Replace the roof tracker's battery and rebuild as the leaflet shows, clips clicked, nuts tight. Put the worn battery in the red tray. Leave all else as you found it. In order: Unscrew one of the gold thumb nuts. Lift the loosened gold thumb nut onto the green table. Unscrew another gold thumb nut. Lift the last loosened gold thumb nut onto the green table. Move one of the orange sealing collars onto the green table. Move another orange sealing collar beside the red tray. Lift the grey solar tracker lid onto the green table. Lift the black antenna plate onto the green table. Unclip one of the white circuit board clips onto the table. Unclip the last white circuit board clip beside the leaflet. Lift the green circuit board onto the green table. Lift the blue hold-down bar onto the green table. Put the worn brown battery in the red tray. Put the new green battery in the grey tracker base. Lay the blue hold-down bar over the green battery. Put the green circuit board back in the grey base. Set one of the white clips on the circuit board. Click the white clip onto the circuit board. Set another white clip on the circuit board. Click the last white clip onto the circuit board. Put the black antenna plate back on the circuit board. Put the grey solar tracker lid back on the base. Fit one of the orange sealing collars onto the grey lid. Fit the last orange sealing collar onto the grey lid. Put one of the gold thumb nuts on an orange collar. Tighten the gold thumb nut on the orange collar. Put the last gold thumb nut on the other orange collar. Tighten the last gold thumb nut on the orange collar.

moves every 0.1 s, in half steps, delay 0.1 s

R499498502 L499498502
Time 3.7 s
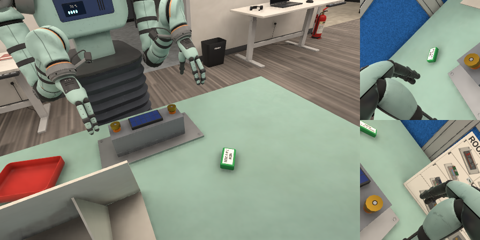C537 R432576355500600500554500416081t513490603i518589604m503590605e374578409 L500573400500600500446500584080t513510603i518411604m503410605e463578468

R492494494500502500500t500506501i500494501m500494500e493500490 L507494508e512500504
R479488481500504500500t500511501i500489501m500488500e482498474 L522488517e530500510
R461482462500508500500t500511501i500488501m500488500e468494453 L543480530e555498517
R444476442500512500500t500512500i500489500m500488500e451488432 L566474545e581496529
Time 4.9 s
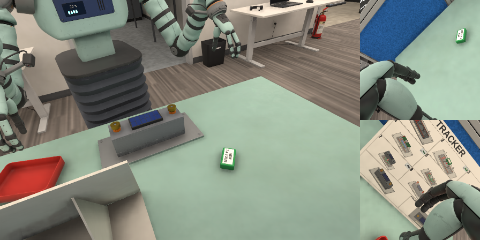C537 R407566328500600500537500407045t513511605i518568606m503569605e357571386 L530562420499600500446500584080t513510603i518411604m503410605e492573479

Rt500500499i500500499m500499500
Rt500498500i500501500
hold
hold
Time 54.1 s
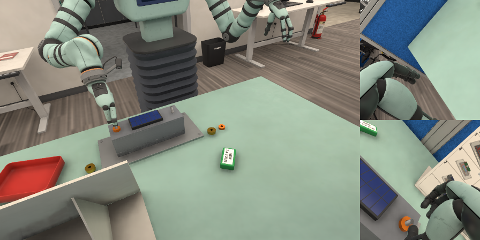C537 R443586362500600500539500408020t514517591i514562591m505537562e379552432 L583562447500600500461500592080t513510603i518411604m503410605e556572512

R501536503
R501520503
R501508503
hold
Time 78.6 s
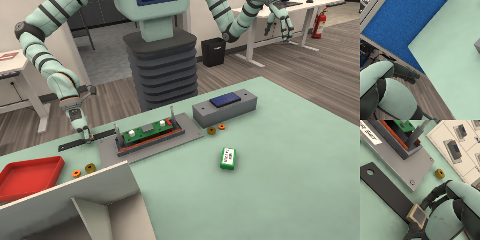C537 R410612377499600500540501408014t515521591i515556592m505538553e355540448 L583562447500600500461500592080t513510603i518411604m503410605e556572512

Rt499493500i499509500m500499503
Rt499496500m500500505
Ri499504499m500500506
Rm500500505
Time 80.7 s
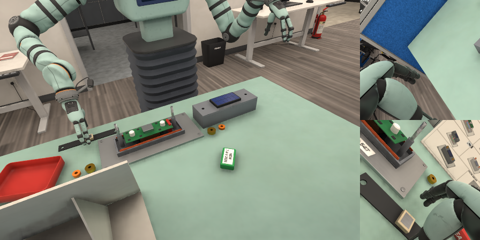C537 R410605377499600500540501408081t514491603i518589604m503585605e353535447 L583562447500600500461500592080t513510603i518411604m503410605e556572512

Rm500503500
hold
Rt500502501i500497501m500497500
R501494503t500508501i500491501m500491500
R501486503t500511501i500488500m500487500
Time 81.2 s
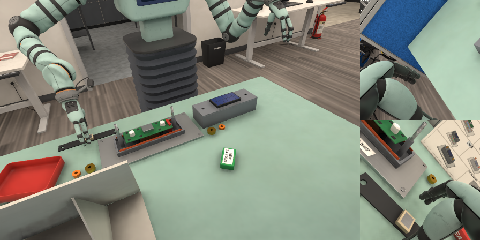C537 R410605377499600500540501408081t513490604i518586605m503587605e353535447 L583562447500600500461500592080t513510603i518411604m503410605e556572512

R502464501t500511500m500488500
R506442501t500509500i500496498m500488500
R523422503t500506499i500494499m500488500
R542414502t500505499i500489500m500488500
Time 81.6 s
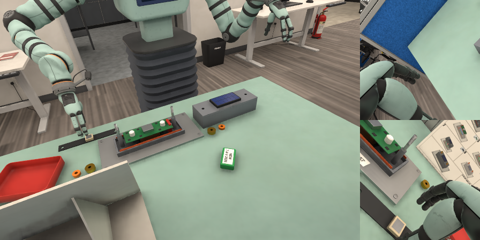C537 R412596377499600500540500408056t513504605i518574605m503571605e351530446 L583562447500600500461500592080t513510603i518411604m503410605e556572512

R565426500t500509499i500488500m500495500
R587448503t500510500i500495500m500495500
R598470502t500510500i500495500
R604486500t500502500m500497500
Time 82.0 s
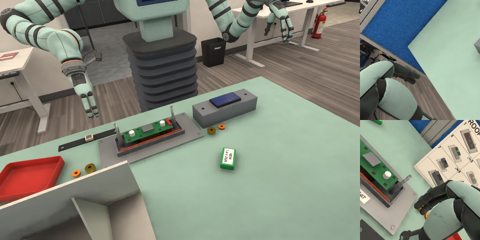C537 R427582377499600500540501408037t513513605i518563605m503562605e355528439 L583562447500600500461500592080t513510603i518411604m503410605e556572512

R606494501t499500500i500498500
R605496503498498499500t500501500
R605498503t500506499i500497499m500499499
R603500502t500502500i500499500m501500500
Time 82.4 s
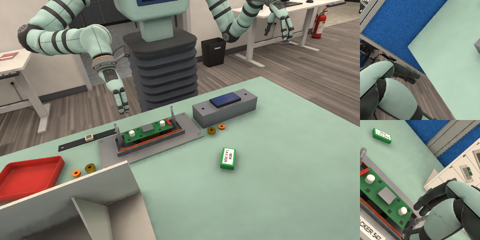C537 R451582377499600500540500408032t513516605i518561605m503560605e371540428 L583562447500600500461500592080t513510603i518411604m503410605e556572512

R601512501t500502500i500498500m500499500
R592526501i500501500m500501500
R567544501i500501500
R539558503m500501500
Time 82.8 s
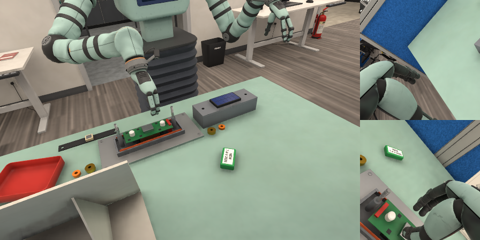C537 R472587376499600500540501408029t513518605i518559605m504560605e390548422 L583562447500600500461500592080t513510603i518411604m503410605e556572512

R516558504
R501548503
R496528503
hold
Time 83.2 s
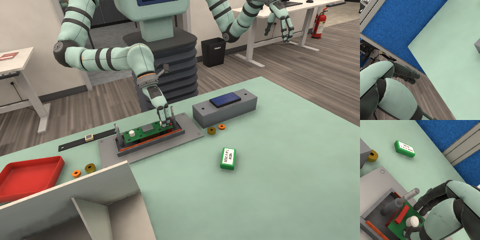C537 R476598377499600500540500408029t513519605i518560605m504561605e396553424 L583562448500600500461500592080t513510603i518411604m503410605e556572513

hold
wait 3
R497496501
hold
R497498501
